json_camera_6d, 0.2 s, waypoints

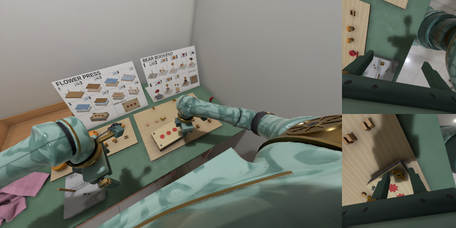R 66 91 620, 0 60 80, 19 78 -59, 42. L -203 176 380, 0 61 79, 55 66 -51, 110. Base. Camera 1440, 0 -61 -79
{"right": {"position": [0.066, 0.091, 0.620], "rotation": [0.982, -0.150, 0.112, 0.188, 0.783, -0.594], "gripper": 0.042}, "left": {"position": [-0.203, 0.176, 0.380], "rotation": [0.838, -0.434, 0.332, 0.546, 0.664, -0.511], "gripper": 0.110}, "base": [0.000, 0.000, 0.000]}

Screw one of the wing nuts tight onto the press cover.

{"right": {"position": [0.067, 0.091, 0.619], "rotation": [0.785, -0.497, 0.371, 0.620, 0.624, -0.476], "gripper": 0.042}, "left": {"position": [-0.203, 0.176, 0.380], "rotation": [0.838, -0.434, 0.332, 0.546, 0.664, -0.511], "gripper": 0.110}, "base": [0.000, 0.000, 0.000]}
